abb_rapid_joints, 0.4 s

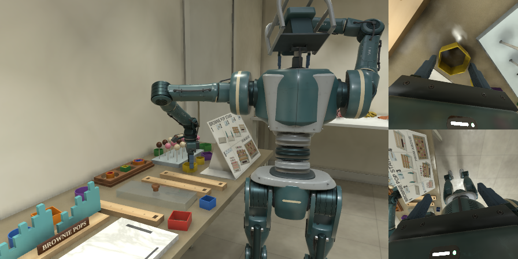R joints 141 15 -90 94 -39 99 -97, 288 2 501, 0 0 -100, 0 -100 0, 110. L joints 81 111 -119 121 -109 56 127, 200 480 38, 0 1 -100, 93 37 1, 77. Torso joints 477. Base. Camera -1171 66 527, 94 27 -21, 27 -96 -2
T_ROB_R: MoveAbsJ [141.2,14.8,-89.9,93.8,-39.3,98.5,-96.8], vmax, fine, tool0;
T_ROB_R: g_MoveTo 110.0;
T_ROB_L: MoveAbsJ [81.0,110.8,-119.3,121.1,-109.2,56.4,126.9], vmax, fine, tool0;
T_ROB_L: g_MoveTo 77.3;
Set_torso [476.5];
Set_base [0.0,0.0,0.0];

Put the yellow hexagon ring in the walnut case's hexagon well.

T_ROB_L: MoveAbsJ [81.0,110.8,-119.3,121.1,-109.2,56.4,127.2], vmax, fine, tool0;
T_ROB_L: g_MoveTo 63.1;
Set_base [-0.1,0.0,0.0];
